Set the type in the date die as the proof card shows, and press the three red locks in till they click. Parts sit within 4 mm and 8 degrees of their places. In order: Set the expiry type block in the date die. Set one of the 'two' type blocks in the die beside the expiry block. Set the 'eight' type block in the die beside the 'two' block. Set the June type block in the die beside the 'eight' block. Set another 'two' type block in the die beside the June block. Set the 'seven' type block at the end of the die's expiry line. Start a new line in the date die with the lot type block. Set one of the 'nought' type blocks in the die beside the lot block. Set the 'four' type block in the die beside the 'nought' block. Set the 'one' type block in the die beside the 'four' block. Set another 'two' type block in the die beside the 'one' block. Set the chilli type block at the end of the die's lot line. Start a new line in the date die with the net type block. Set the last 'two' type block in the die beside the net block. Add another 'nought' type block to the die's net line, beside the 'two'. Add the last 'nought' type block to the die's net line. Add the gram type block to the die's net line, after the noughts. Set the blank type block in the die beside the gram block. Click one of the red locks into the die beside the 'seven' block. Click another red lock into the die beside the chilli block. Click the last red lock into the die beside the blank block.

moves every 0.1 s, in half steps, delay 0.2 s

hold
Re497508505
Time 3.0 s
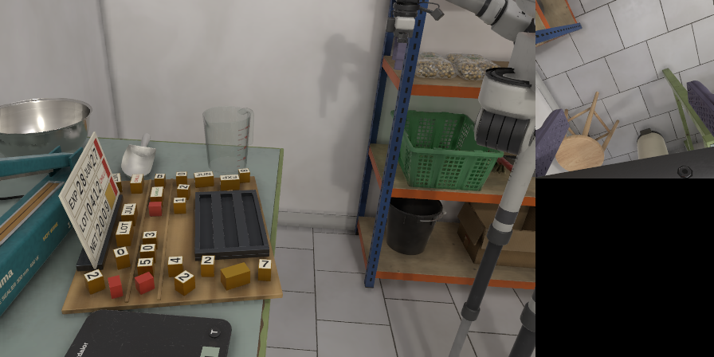C528 R593572569500600501480501402110e672547541

Re493524515
hold
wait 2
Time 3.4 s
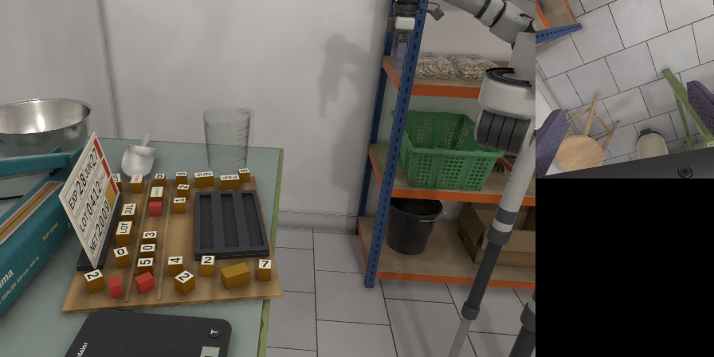C528 R593572569500600500480501402110e672550543

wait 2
B503500503
B512502513
B527505528
B542509544
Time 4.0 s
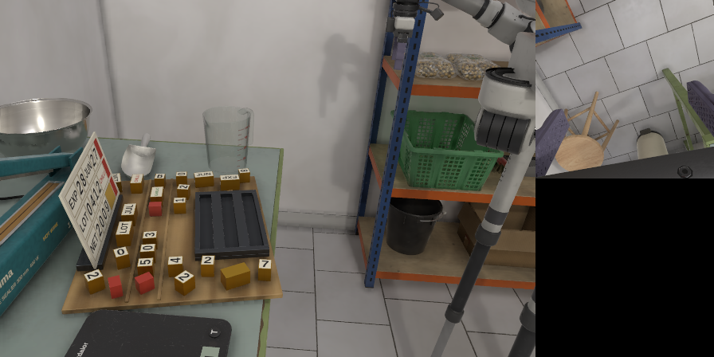C528 R590572568500600500481500402110e669550543

B554512557
B561514565
B563514567
B560513564
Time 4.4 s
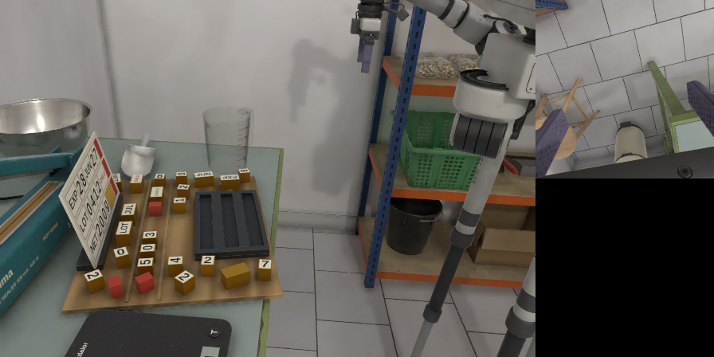C528 R555572552500600500496500400110e637550539

B554511557
B543509546
B529506531
B513503515
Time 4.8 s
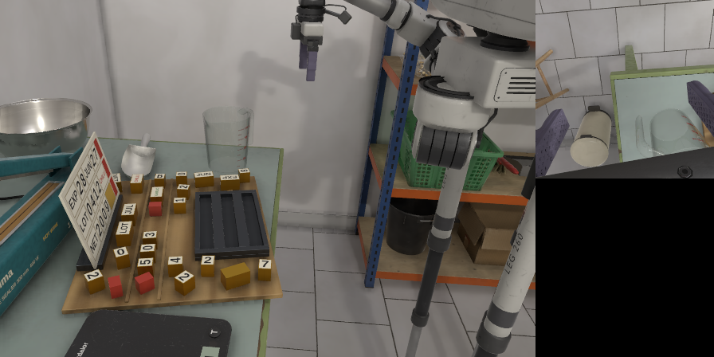C528 R518572528501600501512501401110e602550529

hold
hold
hold
hold
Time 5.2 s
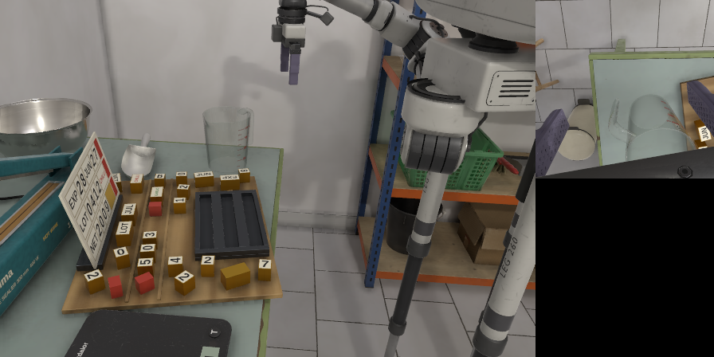C528 R514572524500600501514501401110e597550526

hold
hold
R498500499500500500460e502492497
R495500492500500500460e505480491
R483502471500500500460e496466488
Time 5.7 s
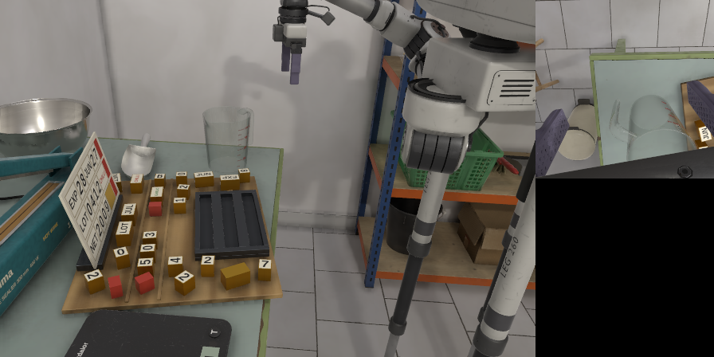C528 R514572524500600501514501401110e597549526

R465508446e476470493
R447526418500498500500e453480499
R434542401500498500460e436490505
R431552394500498500460e420508512
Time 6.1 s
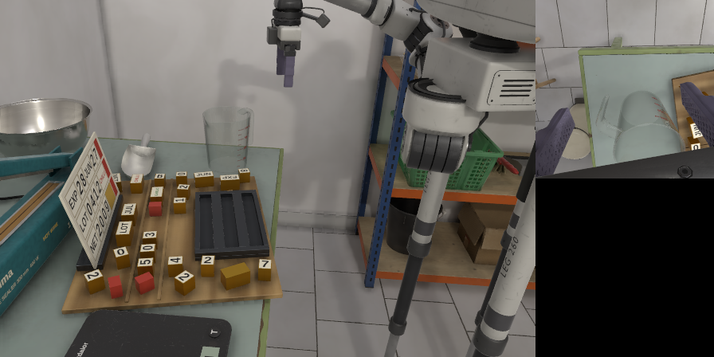C528 R507574514500600501515501401084e593544525

R435556399498498499468e415516511
R438560410497498501500e419516506
R442560422e427508500
R450558432499498502500
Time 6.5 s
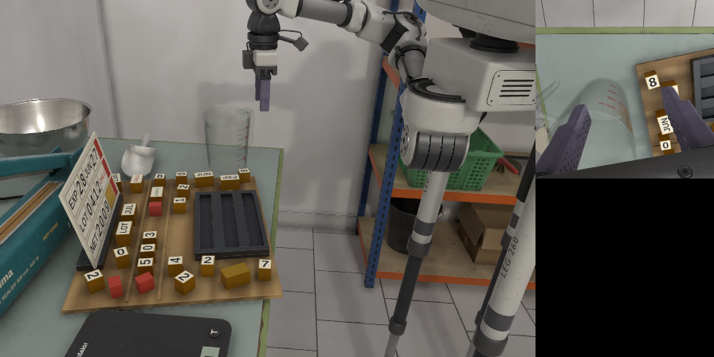C528 R494585494501600501516500401052e577545527

R456558442
R460558454500498500500
R464558464
R468558471499498502500e462518497
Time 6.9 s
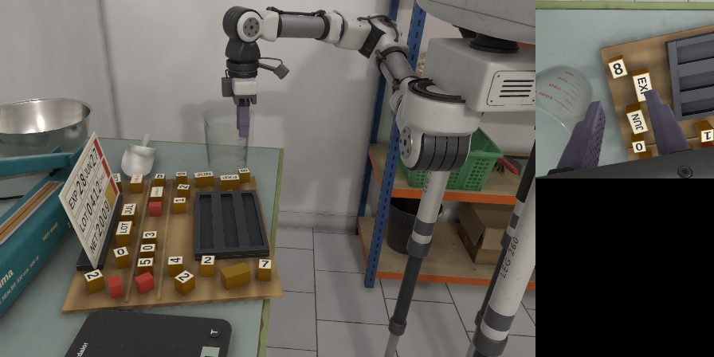C528 R485597482501600501517500401038e563548526

R473558479499498502500e468520499
R481558486e476522501
R486556492500498500500e481528505
R493546496e491520504
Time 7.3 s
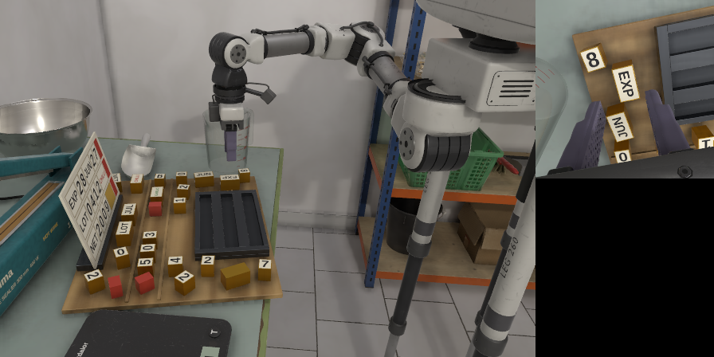C528 R479609478500600500518500402038e556552526

R499534497
R500518500
hold
hold
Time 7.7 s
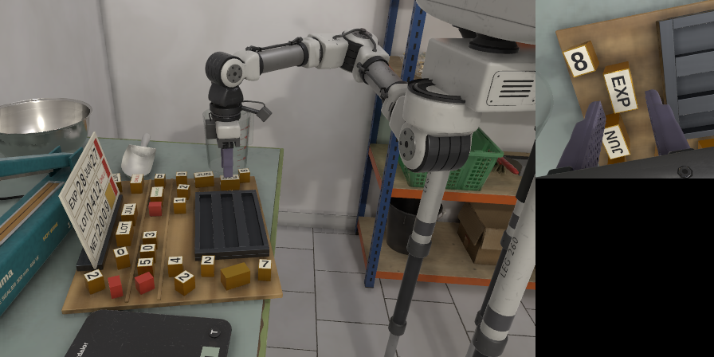C528 R478616477500600500519500402038e554556526

hold
hold
hold
R502498501
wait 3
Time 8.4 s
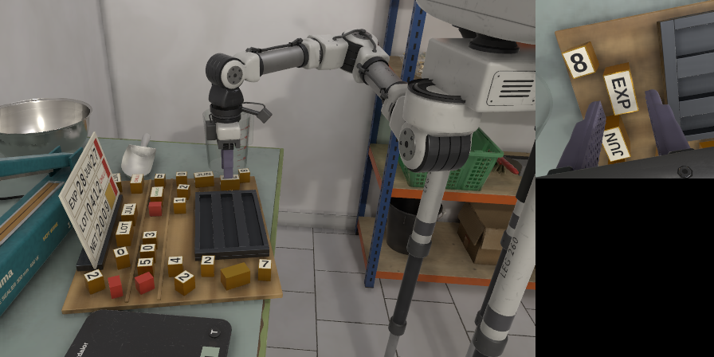C528 R478616477500600500519500402038e555556526

R505502503
R509504505
R507512504
R503522499
R501528498
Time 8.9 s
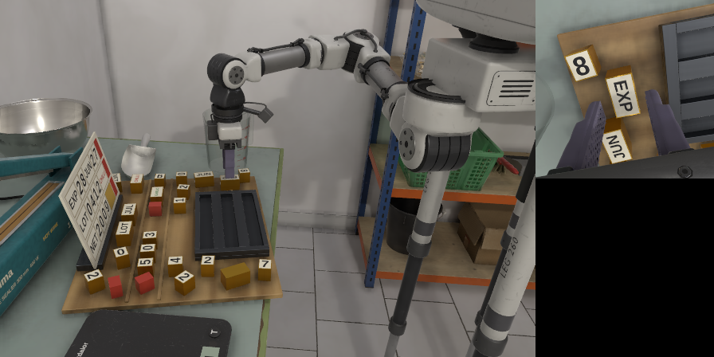C528 R480617478500600500519500402038e556556527

R500526500499500502476
R500520500
R500512500
hold
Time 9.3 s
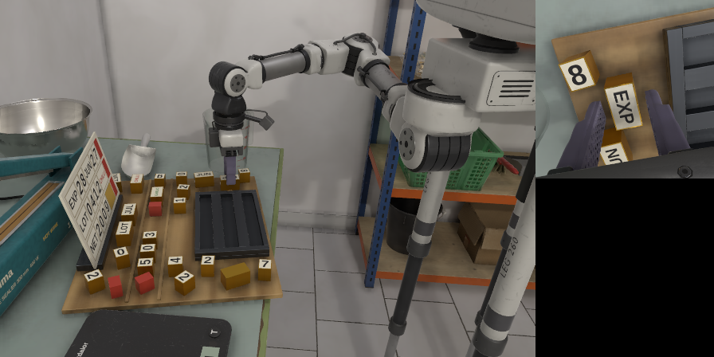C528 R480622478500600500519500402038e556559528

hold
hold
hold
hold
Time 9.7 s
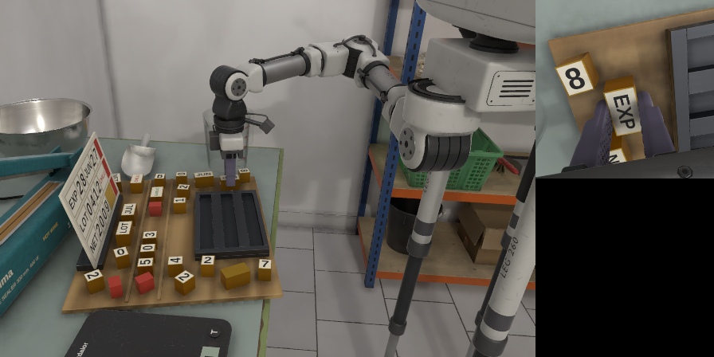C528 R480623478500600500519500402024e556559528

R501480498500502500500
R500460493500508500500e500472493
R496448472500528500500e486458484
R493454446499552497500e470452477
R490472414499572497500e445468471
R488488394501582498500e426490468
